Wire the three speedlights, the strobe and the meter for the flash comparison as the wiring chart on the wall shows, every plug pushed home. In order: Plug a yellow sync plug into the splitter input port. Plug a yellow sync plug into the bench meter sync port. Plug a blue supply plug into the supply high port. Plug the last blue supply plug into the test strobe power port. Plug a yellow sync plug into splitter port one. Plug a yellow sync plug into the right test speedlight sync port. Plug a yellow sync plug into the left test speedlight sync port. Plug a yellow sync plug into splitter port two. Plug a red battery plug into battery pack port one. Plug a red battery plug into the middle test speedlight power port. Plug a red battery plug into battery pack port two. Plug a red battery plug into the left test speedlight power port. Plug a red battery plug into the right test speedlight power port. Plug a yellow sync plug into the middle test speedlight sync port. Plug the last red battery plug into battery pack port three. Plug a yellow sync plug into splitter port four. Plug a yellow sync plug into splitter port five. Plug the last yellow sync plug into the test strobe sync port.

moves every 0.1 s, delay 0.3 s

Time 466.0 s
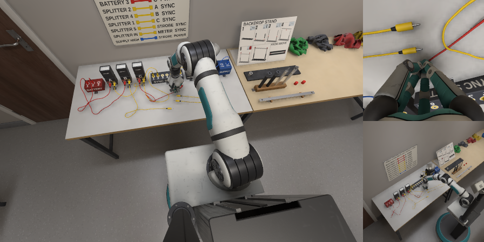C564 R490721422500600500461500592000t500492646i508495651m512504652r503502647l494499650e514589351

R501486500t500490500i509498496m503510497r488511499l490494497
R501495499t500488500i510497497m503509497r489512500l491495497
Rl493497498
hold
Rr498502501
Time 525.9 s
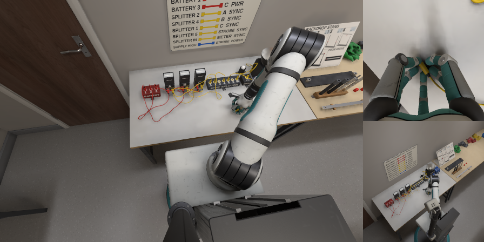C564 R594721381484598493591518537025t500479646i520494646m513516646r488516646l481494646e579573339

R504498500491500522500r501499500
R503498500492500520500m499499500
R502499500496500513500
hold
hold
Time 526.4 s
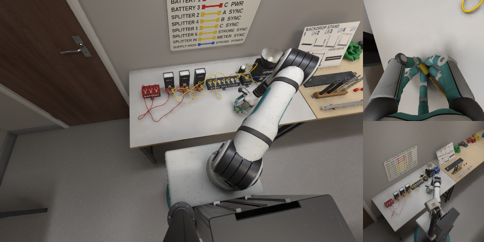C564 R595720381447582479576557531025t500479646i519494646m512517646r488516646l482494646e590591340

hold
hold
hold
Rt500508497i490503495m493492495r507491495l510503495
Rt500518490i476508484m485480484r515480484l524508484
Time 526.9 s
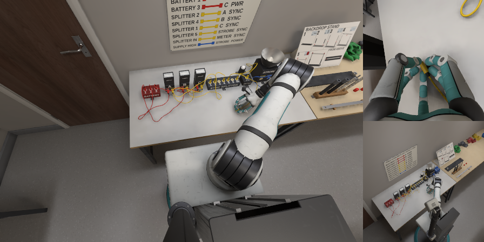C564 R596720382438575476569566528024t500480646i519494646m512516646r488515646l482494646e593599341

Rt500517490i477508484m485480484r515480483l523507484
Rt500513492i482506487r513484486l518507486
Ri481507487m487484487l519507486
Ri481507486m487484486r513484486l519508485
R499495499t500513492i480508485m486483485r514483485l520508484
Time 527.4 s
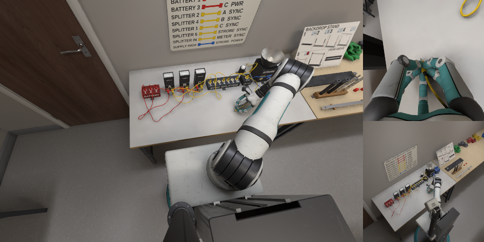C564 R596720382438575476569566528008t500488642i511496641m508509642r492509642l490496642e592599341

R499488499t500514491i479508484m486482484r514482484l521508483
R499483499i478508484m485481483r515481483l522509483
R500481499t500515490i477508482m485480482r515480481l523509481
R500485499499500500500t500515489i476509481m484480481l524509480
Rt500516489i476509480m484479480r516479480
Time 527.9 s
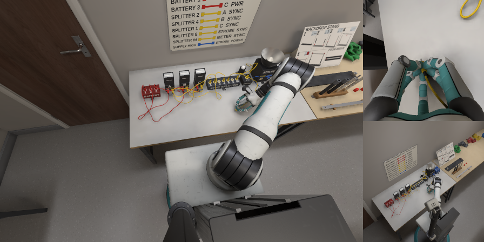C564 R596719382438575476569566528007t500489642i510496641m508509642r493509642l490496642e592597340

R499498499t500517488i475509479m483478479r517478479l525510478
Ri474510478m483478478r517478478l526510477
Rt500518487i473510477m482477477r517477477l527511476
Rt500518486i473510476m482477476r518476476l527511475
Rt500519486i472510475m482476475r518476475l528511474
